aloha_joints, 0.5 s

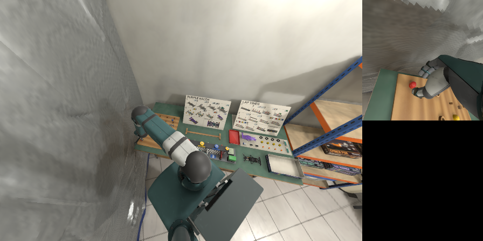R joints -5 83 80 -21 -2, 647 67 57, 0 -2 -100, 99 11 0, 39, tips 15 20 124, 24 74 125, 7 74 125. Torso joints 910. Base. Camera -4 125 1053, 45 -38 -81, -65 -76 0
[-0.090, 1.457, 1.399, -0.361, -0.029, 0.41, 0.015, 0.020, 0.124, 0.024, 0.074, 0.125, 0.007, 0.074, 0.125, 0.910, 0.000, 0.000, 0.000]

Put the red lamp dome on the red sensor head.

[-0.088, 1.546, 1.307, -0.359, -0.031, 0.23, 0.016, 0.033, 0.122, 0.024, 0.066, 0.124, 0.007, 0.067, 0.124, 0.910, 0.000, 0.000, 0.000]
